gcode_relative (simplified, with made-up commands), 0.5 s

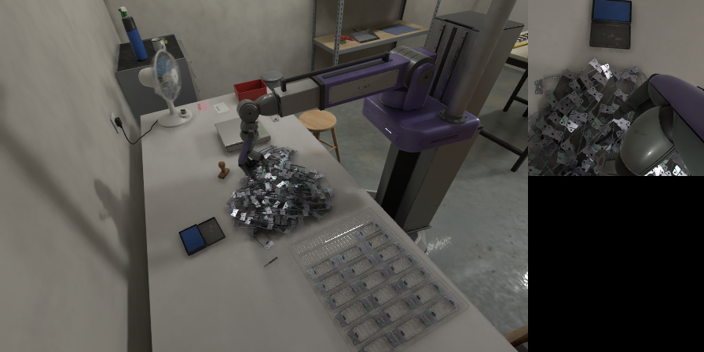R 647 109 164, -49 39 -78, 82 -10 -56, 25, tips 15 17 122, 15 78 123, 6 36 87, -9 31 78, -18 32 70. Base. Camera 753 825 819, -12 -73 -68, -97 24 -9

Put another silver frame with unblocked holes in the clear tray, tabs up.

G91 G1 X14.8 Y-131.7 Z0.0 A-6.6 B3.7 C-38.6 S24.7
